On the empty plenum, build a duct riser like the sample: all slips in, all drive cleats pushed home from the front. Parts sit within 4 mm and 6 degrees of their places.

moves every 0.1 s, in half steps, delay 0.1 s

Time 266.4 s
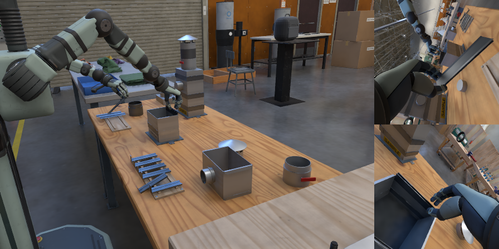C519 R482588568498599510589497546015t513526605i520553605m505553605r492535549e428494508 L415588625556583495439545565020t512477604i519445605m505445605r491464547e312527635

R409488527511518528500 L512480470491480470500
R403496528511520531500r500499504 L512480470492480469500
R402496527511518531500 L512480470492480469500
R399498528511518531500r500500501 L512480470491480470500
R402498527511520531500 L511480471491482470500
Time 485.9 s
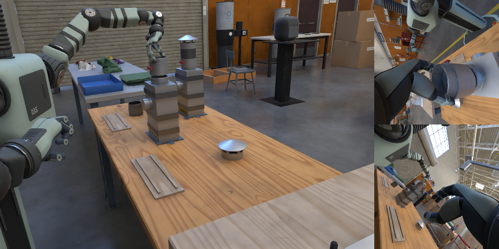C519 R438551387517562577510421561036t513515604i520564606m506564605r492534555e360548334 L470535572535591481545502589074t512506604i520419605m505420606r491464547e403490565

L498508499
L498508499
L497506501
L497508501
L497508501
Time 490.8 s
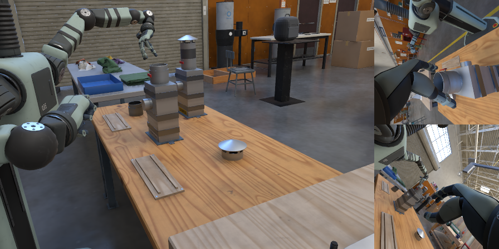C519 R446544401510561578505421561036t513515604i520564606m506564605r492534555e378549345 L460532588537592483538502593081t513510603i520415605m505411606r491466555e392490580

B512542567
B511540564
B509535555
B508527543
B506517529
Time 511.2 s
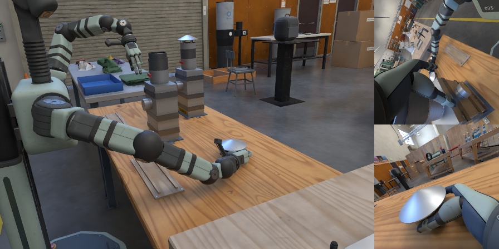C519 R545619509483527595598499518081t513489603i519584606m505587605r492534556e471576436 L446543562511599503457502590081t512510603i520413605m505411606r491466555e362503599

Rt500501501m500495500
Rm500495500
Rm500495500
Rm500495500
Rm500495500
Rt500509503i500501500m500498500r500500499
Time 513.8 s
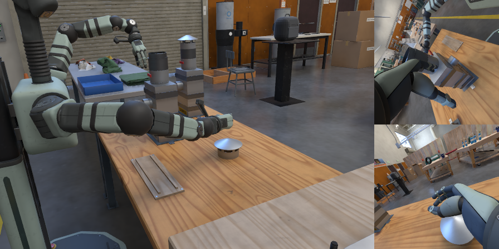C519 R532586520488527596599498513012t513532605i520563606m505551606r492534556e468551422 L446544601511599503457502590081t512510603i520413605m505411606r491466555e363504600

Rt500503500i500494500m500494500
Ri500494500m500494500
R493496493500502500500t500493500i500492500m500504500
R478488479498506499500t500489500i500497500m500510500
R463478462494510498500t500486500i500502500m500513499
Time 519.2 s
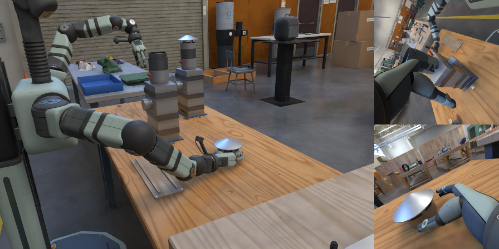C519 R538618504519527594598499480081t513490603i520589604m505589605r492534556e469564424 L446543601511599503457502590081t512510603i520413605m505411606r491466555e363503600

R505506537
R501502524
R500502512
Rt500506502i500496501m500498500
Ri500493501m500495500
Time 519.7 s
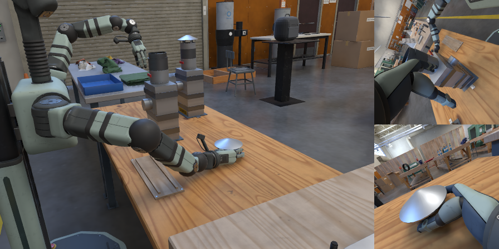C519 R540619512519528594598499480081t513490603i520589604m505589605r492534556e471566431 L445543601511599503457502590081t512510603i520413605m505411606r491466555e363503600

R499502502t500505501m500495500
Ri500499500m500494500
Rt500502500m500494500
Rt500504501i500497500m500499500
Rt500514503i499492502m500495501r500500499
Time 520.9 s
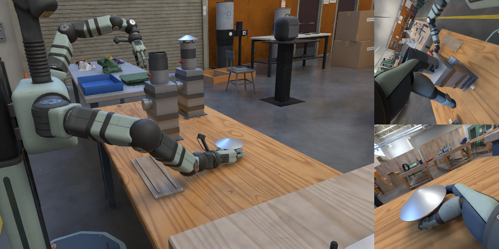C519 R540619512519528594598499480077t513494604i520584605m506583605r491534552e471566431 L446544601511599503457502590081t512510603i520413605m505411606r491466555e363503600

R497484498r500500498
R497476498
R498472499
R498472499r500501498
R499476497
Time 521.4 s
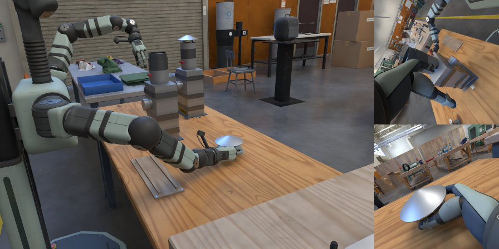C519 R540616513519528594598499480077t512494604i520583605m505583605r491534549e471563430 L446543601511599503457502590081t512510603i520413605m505411606r491466555e363503600

R499482497
hold
Rr500501499
hold
hold
R486474510 L509498523
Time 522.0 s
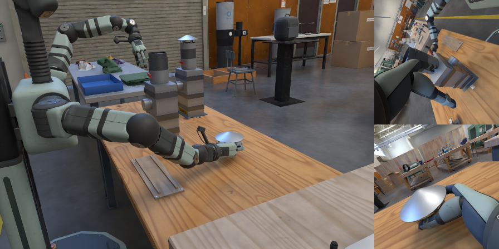C519 R540612512519528594598499480077t512494604i520583605m505583605r491535547e471561428 L446544601511599503457502590081t512510603i520413605m505411606r491466555e363503600

R474450519 L523498550
R464430527 L534498574
R458418532500502500500 L542502586
R453408536t503528502m499487500r500501500e490456486 L542518584
R451408535e490462489 L534536569
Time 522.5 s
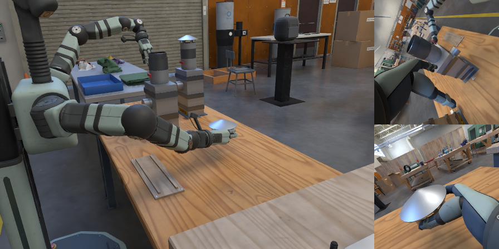C519 R533598518520527594598499479077t512494604i520583605m505583605r491536547e469553425 L453544616511599503457502590081t512510603i520413605m505411606r491466555e377507600

R451408535500500500500 L518548542
R451406535 L506550516
R449406536500502500500 L498530503
R450404537 L497508498
R451408535 L497500498
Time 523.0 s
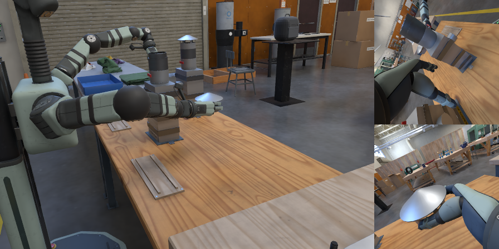C519 R520573528521527594598499478077t512494605i520583605m505583605r491537547e467540424 L458555627511599503457502590081t512510603i520413605m505411606r491466555e387516604

R453410536
R453408536500502500500
R451408535
R451406535
R451406535499502502500
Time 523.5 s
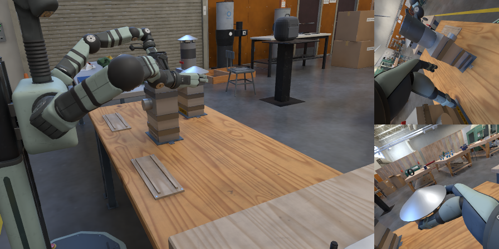C519 R507547539521527594598499478077t513494605i520583605m505583605r491537547e462522433 L458555627511599503457502590081t512510603i520413605m505411606r491466555e386516604

R451408535e470444550
R450410537500502500500e469450549
R445416541e463450555
R438424546500502500500
R428440554
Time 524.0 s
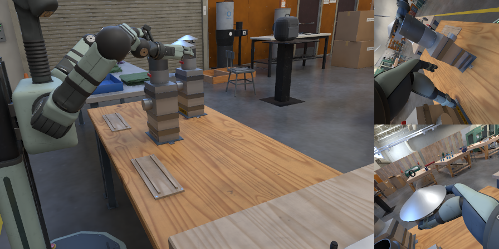C519 R493523549522528593597500477077t513494605i520583605m505583605r491537547e453506446 L458555627511599503457502590081t512510603i520413605m505411606r491466555e386516604

R422460559501502498500
R421476561501502498500t501528502
R424490556500502500500
R446510539
R472526518
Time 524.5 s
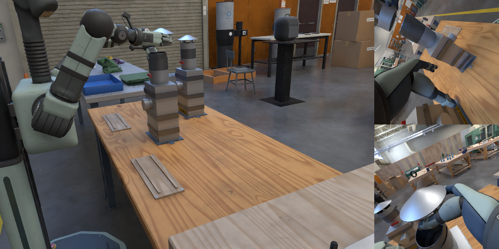C519 R474513564524528593597500475077t512494605i520583605m505583605r491537547e439496465 L458555627511599503457502590081t512510603i520413605m505411606r491466555e386516604

R491524504
R499510497
hold
hold
hold
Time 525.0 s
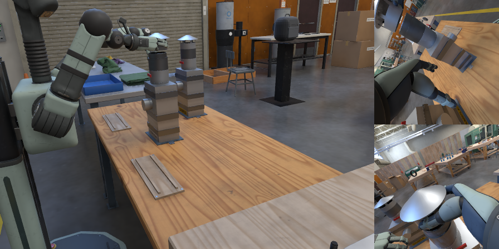C519 R469518569524528593597500475077t512494605i520583605m505583605r491537547e437496470 L458555627511599503457502590081t512510603i520413605m505411606r491466555e386516604

R498498496
hold
R500500493 L500498493
L501498491
R499498494502502501500
hold
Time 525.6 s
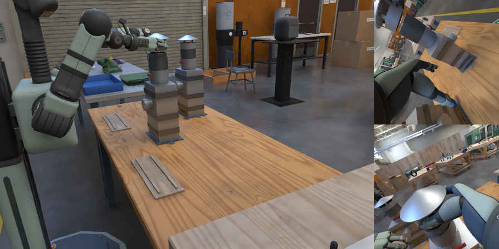C519 R469518568524528593597500475077t512494605i520583605m505583605r491537547e437496469 L459555626511599503457502590081t512510603i520413605m505411606r491466555e386516604

hold
hold
R498500496
R497506498501500498500
R497508501
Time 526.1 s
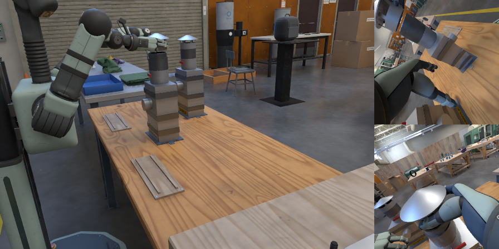C519 R468518568525527593597501474077t512494605i520583605m505583605r491537547e437496470 L459555626511599503457502590081t512510603i520413605m505411606r491466555e386516604

R497508501501500498500
R498508499
R498510496
R499510494
R500508496
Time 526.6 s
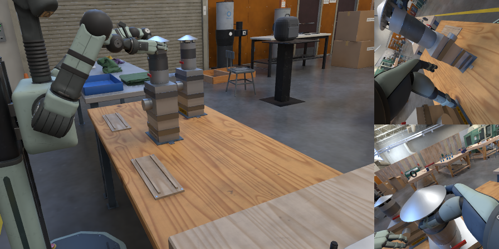C519 R468521569525527593597500474077t512494605i520583605m505583605r491537547e437496471 L459555626511599503457502590081t512510603i520413605m505411606r491466555e386516604

R499508497
R498508496
R498508496
R498508496
R498510496e511510505
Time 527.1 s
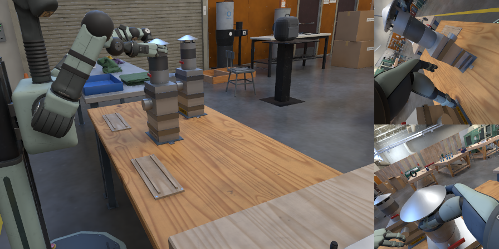C519 R468524569525527593597500474077t512494605i520583605m505583605r491537547e438497472 L459555626511599503457502590081t512510603i520413605m505411606r491466555e386516604

R498508496
R499506494
R499504494
hold
R499502497
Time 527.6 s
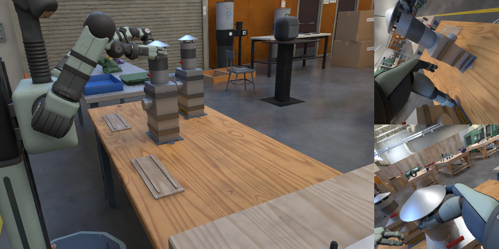C519 R468526569525527593597500474077t513494605i520583605m505583605r491537547e439498472 L459555626511599503457502590081t512510603i520413605m505411606r491466555e386516604

L499498497
hold
Rt500524502i499487502m500489500
Rt500511502i499494501m500495500
R499502494t500499500i500501500m499500500e494496498
Rm500501500e492494497
R498500496i500501500
Rt499500500i500501500m500502500
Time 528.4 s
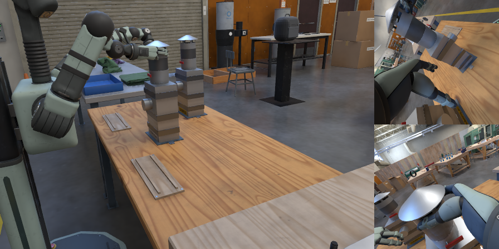C519 R468527568525527593597500474080t514492604i520585605m505584605r491537547e438497472 L459555626511599503457502590081t512510603i520413605m505411606r491466555e387516604

Rt500499500i500502500m500502500
Rt500497499i500503499m500504500
Rt500498499
R495498485m500503500r500499502e495494490
R490498467r500499503e492488476
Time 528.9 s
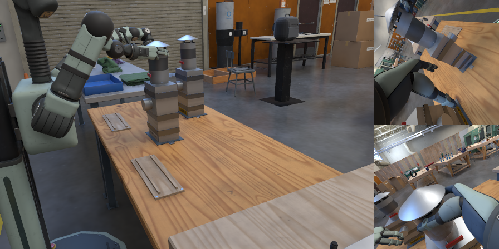C519 R468527568525527593597500474081t513490603i520586605m505588605r491537547e438497472 L459555626511599503457502590081t512510603i520413605m505411606r491466555e387516603

R487494446i500504499r500499504
R486492429i500504499r500498505
R501480420r500498505
R520468420
R530484420r500500502
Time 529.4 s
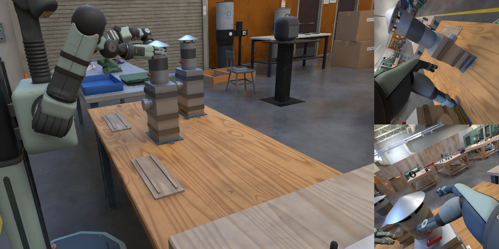C519 R467523551525526593597500474081t513490603i520589605m505589605r491534554e437494458 L459555626511599503457502590081t512510603i520413605m505411606r491466555e387516603

R532510421r500500501
R529522433
R522522447
R512514467
hold
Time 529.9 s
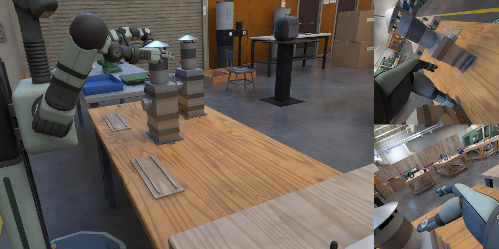C519 R475526535525527593597499474081t513490603i520589604m505589605r491534555e443499437 L459555626511599503457502590081t512510603i520413605m505411606r491466555e387516604

hold
R498500499
hold
hold
hold
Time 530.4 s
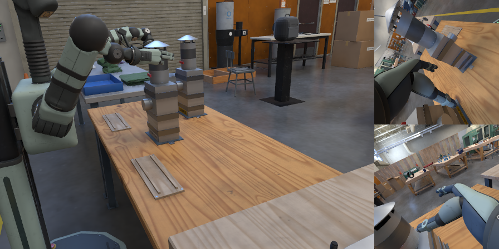C519 R475527533525527593597499474081t513490603i520589604m505589605r491534555e443500436 L459555626511599503457502590081t512510603i520413605m505411606r491466555e387516604

hold
hold
hold
hold
hold
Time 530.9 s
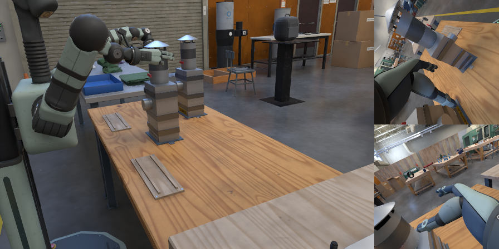C519 R475527533525527593597499474081t513490603i520589604m505589605r491534555e443500436 L459555626511599503457502590081t512510603i520413605m505411606r491466555e387516604

done
